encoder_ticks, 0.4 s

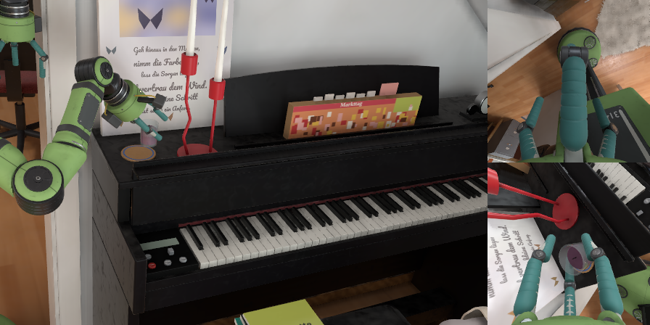R joints 53 44 -36 119 -132 89 65, 569 -184 1037, 68 18 -71, -12 -93 -35, 48. L joints 150 15 -110 118 144 -69 81, 286 5 1114, 0 0 -100, 0 -100 0, 102. Torso joints 709. Camera 146 -1406 1667, 43 77 -48, 90 -43 12
2650,2545,1642,3401,543,3057,2783,48,3751,2224,799,3393,3684,1258,2974,102,709

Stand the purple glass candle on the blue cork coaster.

2650,2459,1571,3415,469,3071,2827,39,3751,2224,799,3393,3684,1259,2974,102,709
